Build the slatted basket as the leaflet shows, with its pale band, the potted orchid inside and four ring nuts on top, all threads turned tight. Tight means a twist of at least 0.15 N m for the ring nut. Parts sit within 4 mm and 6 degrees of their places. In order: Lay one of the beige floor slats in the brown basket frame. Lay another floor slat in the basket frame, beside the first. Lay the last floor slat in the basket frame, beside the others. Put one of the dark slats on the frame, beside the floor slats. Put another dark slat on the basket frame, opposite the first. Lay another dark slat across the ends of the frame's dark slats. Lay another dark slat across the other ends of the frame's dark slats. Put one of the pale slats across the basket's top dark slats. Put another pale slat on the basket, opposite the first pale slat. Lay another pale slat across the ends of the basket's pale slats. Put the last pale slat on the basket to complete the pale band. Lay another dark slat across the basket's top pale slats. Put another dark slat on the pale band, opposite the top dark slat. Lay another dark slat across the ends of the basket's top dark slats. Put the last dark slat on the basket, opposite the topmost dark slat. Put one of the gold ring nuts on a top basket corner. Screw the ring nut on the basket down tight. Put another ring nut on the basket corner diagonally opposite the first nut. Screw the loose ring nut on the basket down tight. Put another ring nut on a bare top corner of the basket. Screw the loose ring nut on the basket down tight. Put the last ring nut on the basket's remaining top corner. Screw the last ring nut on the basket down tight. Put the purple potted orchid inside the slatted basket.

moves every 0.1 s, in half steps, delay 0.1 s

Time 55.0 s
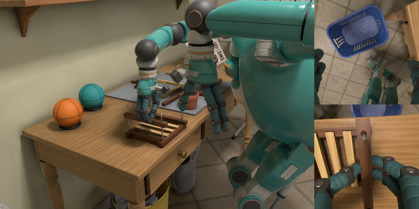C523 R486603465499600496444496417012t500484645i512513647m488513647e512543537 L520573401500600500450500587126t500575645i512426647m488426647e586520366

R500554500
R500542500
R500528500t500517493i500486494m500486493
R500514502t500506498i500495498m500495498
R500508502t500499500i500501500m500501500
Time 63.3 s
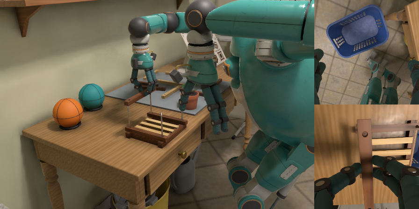C523 R481587496502600499583498444012t500486645i512515647m488515647e509535565 L520573401500600500450500587126t500575645i512426647m488426647e586520366

R491502505
R496506504
R498508500
R500510500
R500512500
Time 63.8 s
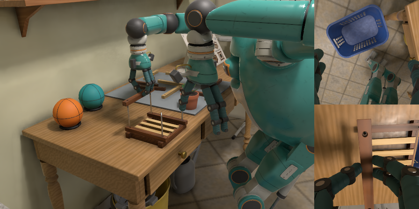C523 R479588497503600498583497445012t500486645i512515647m488515647e509536566 L520573401500600500450500587126t500575645i512426647m488426647e586520366

R500512500e500498500
R500510500
R500510500
R500512500
R500510500
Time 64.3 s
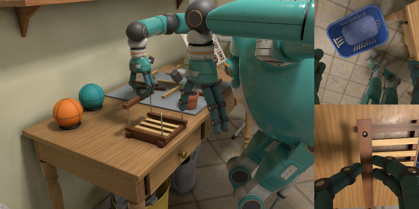C523 R479591497503600498583497444012t500486645i512515647m488515647e509536566 L520573401500600500450500587126t500575645i512426647m488426647e586520366

hold
hold
hold
R500508500
R500518500
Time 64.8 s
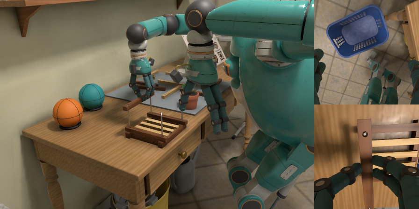C523 R479592497503600498583497444012t500486645i512515647m488515647e509537566 L520573401500600500450500587126t500575645i512426647m488426647e586520366

R500534500
R500550500
R500560500
R500562500
R500550500
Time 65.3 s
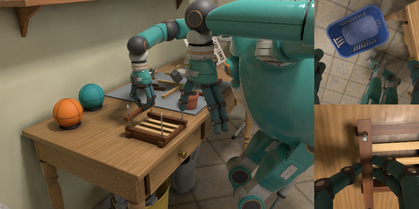C523 R479604497503600498583497444012t500486645i512515647m488515647e509543566 L520573401500600500450500587126t500575645i512426647m488426647e586520366

R502536502t500516493i500485494m500485494
R500518500t500505498i500495498m500495498
R500508500t500499500i500501500m500501500
R500502500t500498500i500502500m500502500
Rt500498500i500503500m500503500
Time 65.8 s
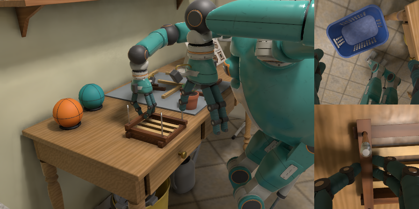C523 R479611497503600498583497444015t500483645i512516647m488516647e509548566 L520573401500600500450500587126t500575645i512426647m488426647e586520366

Rt500497500i500504500m500504500
Rt500494500i500506500m500506500
hold
hold
R500490500i500501500m500501500
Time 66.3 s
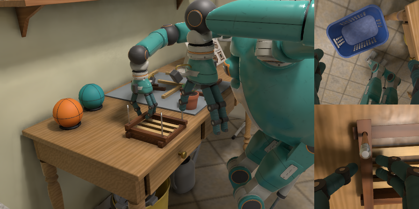C523 R479611497503600498583497444028t500477645i512522647m488522647e509548566 L520573401500600500450500587126t500575645i512426647m488426647e586520366

R502478502
R509466513500498500500
R519462530500494500500e502472538
R536470558500490500500e506474567
R551482584500486500500
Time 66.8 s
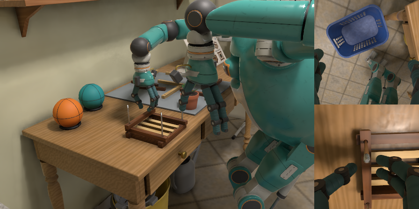C523 R481605500502600498584497446029t500477645i512523647m488523647e509544570 L520573401500600500450500587126t500575645i512426647m488426647e586520366

R554492607500486498500
R551496619500488498500
R546498626
R542496628e563482614
R542496628e576476611
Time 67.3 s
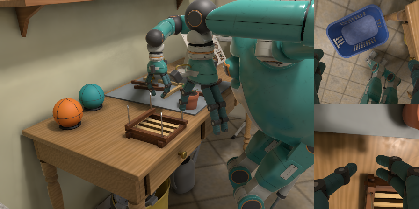C523 R496602532502600498589498455029t500477645i512523647m488523647e518542600 L520573401500600500450500587126t500575645i512426647m488426647e586520366

R548496624502502500500
R557498619502504500500
R565498614500506500500
R574500613500506498500
R576500609502506498500
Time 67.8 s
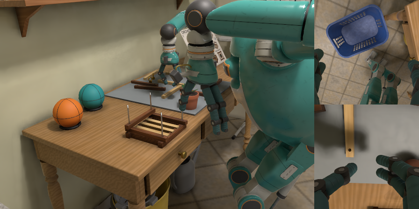C523 R511602565500600499588499452029t500477645i512523647m488523647e544535628 L520573401500600500450500587126t500575645i512426647m488426647e586520366

R576502609502506500500
R574504609500504500500
R574504611500504500500
R572506611
R568506607502504498500e621442484
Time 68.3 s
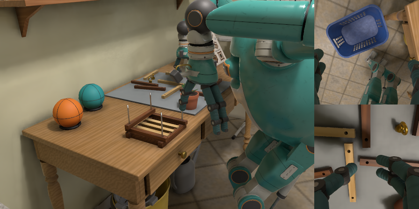C523 R529603591500600499586500449029t500477645i512523647m488523647e582520639 L520573401500600500450500587126t500575645i512426647m488426647e586520366

R561508600502504500500
R549510582500504500500
R541514563
R524516539
R512516519502500500500
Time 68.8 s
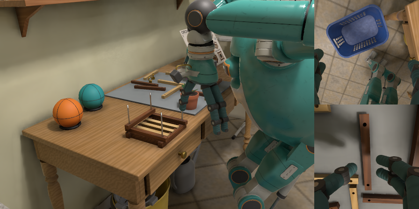C523 R545606616500600499584500446029t500477645i512523647m488523647e606508633 L520573401500600500450500587126t500575645i512426647m488426647e586520366

R505510509
hold
hold
hold
R498514500
R496528498
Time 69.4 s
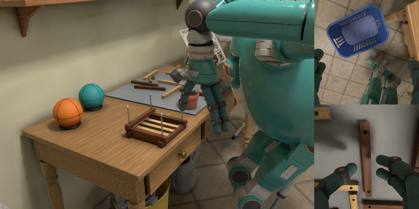C523 R546607618500600500584500446029t500477645i512523647m488523647e607508633 L520573401500600500450500587126t500575645i512426647m488426647e586520366

R498538498
R500540500
R500536500
R500526500t500504500i500495500m500495500
R500516500m500494500
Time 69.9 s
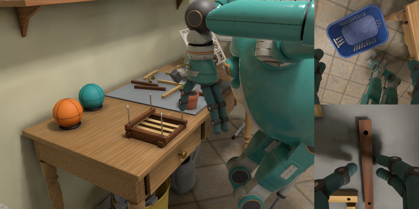C523 R546617618500600500584500446029t500477645i512523647m488523647e600511635 L520573401500600500450500587126t500575645i512426647m488426647e586520366

R500508500t500504500i500494500m500494500
Rt500504500i500494500m500494500
Rt500504501i500494500m500494500
Rt500504501i500494500m500494500
Rt500504499i500496499m500496499
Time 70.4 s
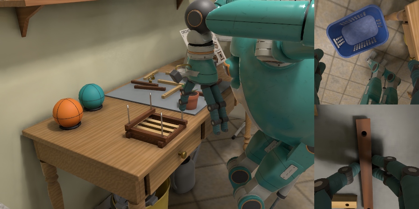C523 R546619618500600500584500446016t500482646i512515647m488515647e599512636 L520573401500600500450500587126t500575645i512426647m488426647e586520366

Rt500513494i500490496m500490496
R500492500t500521489i500484492m500484492
R498480500t500523488i500483492m500482492
R495460493t500523488i500481491m500481491
R490446485t500523489i500481492
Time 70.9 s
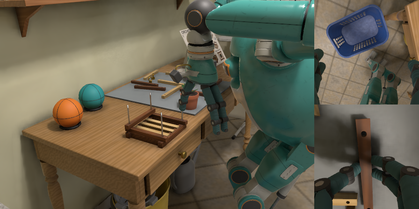C523 R545617618500600500584500446012t500484645i512513647m488513647e600511636 L520573401500600500450500587126t500575645i512426647m488426647e586520366

R474440463e508504501
R457438439500502500500
R445438417
R440442407
R441444399
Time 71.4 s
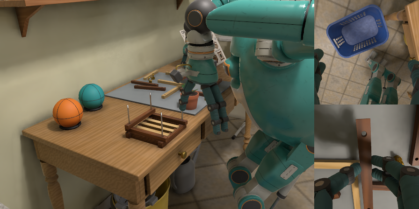C523 R537601605500600501584501445012t500484645i512513647m488513647e598513637 L520573401500600500450500587126t500575645i512426647m488426647e586520366

R448444395
R456446392
R460448389
R467450383498502500500e367522465
R474454380e366512444
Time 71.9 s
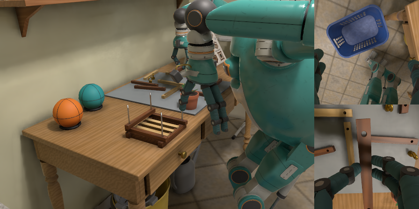C523 R525587580500600501584500446012t500484645i512513647m488513647e567523637 L520573401500600500450500587126t500575645i512426647m488426647e586520366

R480458379e368506426
R482464379500500500500e377500417
R484470375e386496402
R486480374e398496392
R489488372e413490383
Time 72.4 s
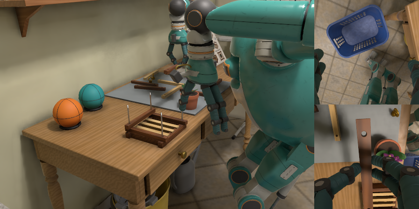C523 R518575544500600500583500445012t500484645i512513647m488513647e533524617 L520573401500600500450500587126t500575645i512426647m488426647e586520366

R489496372e427492381
R491506372e440498376
R491512370e452500372
R493522372
R494528377498500502500
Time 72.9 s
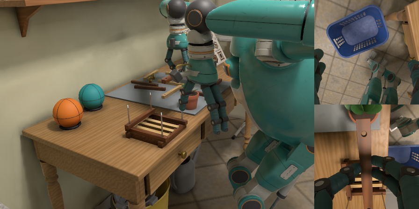C523 R515574509501600501583500445012t500484645i512513647m488513647e513523583 L520573401500600500450500587126t500575645i512426647m488426647e586520366

R493532384
R494534397
R495532417e501510420
R495530439e503512440
R496526463e502514466
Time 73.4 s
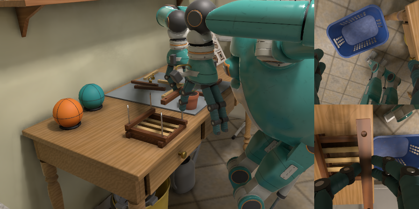C523 R514583480501600501583500445012t500484645i512513647m488513647e510527554 L520573401500600500450500587126t500575645i512426647m488426647e586520366

R498522482
hold
hold
hold
hold
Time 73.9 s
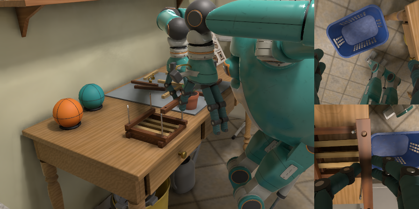C523 R513587474500600500583500445012t500484645i512513647m488513647e510529549 L520573401500600500450500587126t500575645i512426647m488426647e586520366

R496500504
R493502505
R491502507498500498500
R491500507
R489500507498500498500
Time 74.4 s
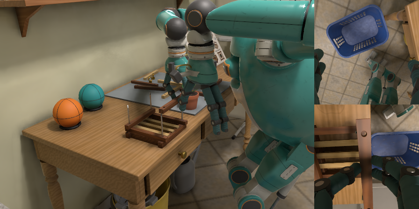C523 R512587476501600499583498445012t500484645i512513647m488513647e510530551 L520573401500600500450500587126t500575645i512426647m488426647e586520366

R489500507
R491500507500500498500
R493502505
R498506502
R500510500
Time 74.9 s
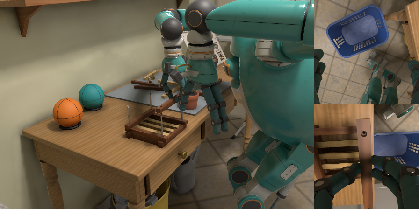C523 R510587477503600499583497445012t500484645i512513647m488513647e509530553 L520573401500600500450500587126t500575645i512426647m488426647e586520366

R500512500498500500500
R500512500
R500512500
R500510500
R500510500
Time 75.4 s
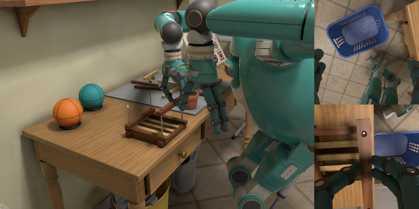C523 R510590477503600498583496445012t500484645i512513647m488513647e509532553 L520573401500600500450500587126t500575645i512426647m488426647e586520366

R500512500
hold
hold
hold
R500508500
R500518500
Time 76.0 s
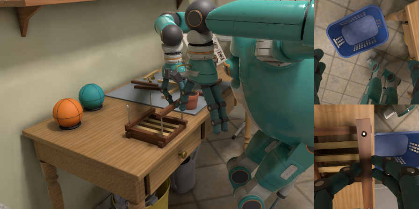C523 R510592477503600498583497445012t500484645i512513647m488513647e509534553 L520573401500600500450500587126t500575645i512426647m488426647e586520366

R500536500
R500550500
R500560500
R500562500
R502550500e500522496
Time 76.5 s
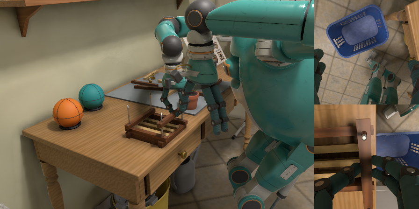C523 R509603477503600498583497445012t500484645i512513647m488513647e509540553 L520573401500600500450500587126t500575645i512426647m488426647e586520366

R502534500t500517492i500486494m500485494
R500518500t500506498i500495498m500495498
R500510500t500499500i500501500m500501500
Rt500498500i500502500m500502500
Rt500497500i500503500m500503500
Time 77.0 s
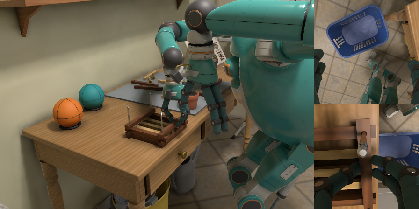C523 R509611477503600498583497444014t500483645i512514647m488514647e509544552 L520573401500600500450500587126t500575645i512426647m488426647e586520366

Rt500497500i500504500m500504500
Rt500494500i500507500m500507500
Rt500496500
Rt500498500
R500496500
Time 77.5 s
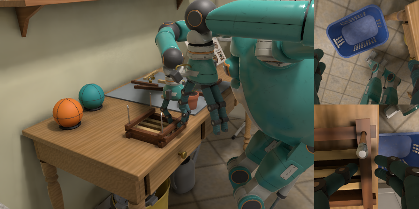C523 R509612477503600498583497444027t500477645i512521647m488521647e509544552 L520573401500600500450500587126t500575645i512426647m488426647e586520366

R500488500
R496474504500502500500
R489460511502510500500
R479456524502524500500
R469464539500538500500
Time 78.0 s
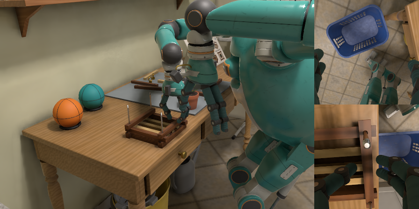C523 R508606478502600498581497442029t500476645i512523647m488523647e509541553 L520573401500600500450500587126t500575645i512426647m488426647e586520366

R461474556500550500500
R465482575500558500500e501482575
R473486594500560500500e506480589
R487488613502556500500
R501492627502550500500
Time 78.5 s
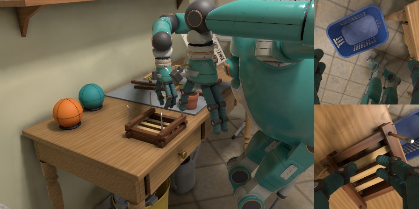C523 R500599495501600497547497412029t500476645i512523647m488523647e509536571 L520573401500600500450500587126t500575645i512426647m488426647e586520366

R513494630502544500500
R519498631502540498500
R521500629502536498500e561486618
R523502630502534498500e572482611
R523504630500532498500e584484606
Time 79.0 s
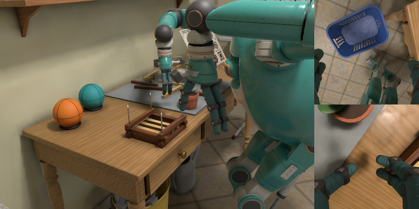C523 R503598530500600498507498400029t500476645i512523647m488523647e521533604 L520573401500600500450500587126t500575645i512426647m488426647e586520366

R521506631500532498500e595486600
R521506631502532498500e601484586
R519506631502532500500
R519510631502530500500
R519512631502530498500
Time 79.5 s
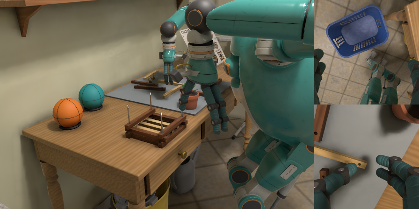C523 R509599566499600498477498403029t500476645i512523647m488523647e548529630 L520573401500600500450500587126t500575645i512426647m488426647e586519366

R517510631502530498500
R517510629502530498500
R516512621502528500500
R514514608502526500500
R512516586502520500500
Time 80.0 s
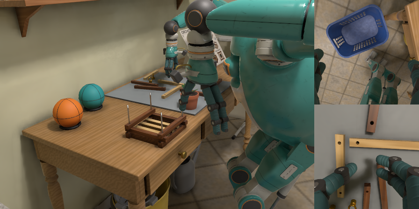C523 R514603600500600499451499413029t500476645i512523647m488523647e575523639 L520573401500600500450500587126t500575645i512426647m488426647e586519366

R509516563502514500500
R506516539502510500500
R502514518
hold
R500502500
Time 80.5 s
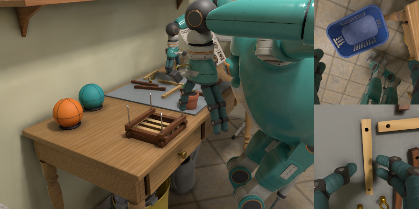C523 R516607615500600500440500420029t500476645i512523647m488523647e581521639 L520573401500600500450500587126t500575645i512426647m488426647e586519366

R500500500500500500500
R500500500
R500504498
R501516494
R503530492
R503540494
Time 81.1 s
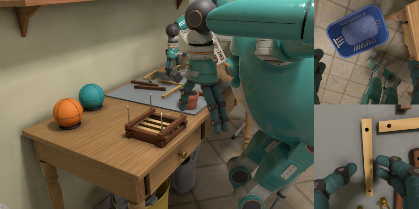C523 R516609615500600500440500420029t500476645i512523647m488523647e581521639 L520573401500600500450500587126t500575645i512426647m488426647e586519366

R502540498
R502532500
R500522500t500505500i500494500m500494500
R500514500
Rt500505500i500494500m500494500
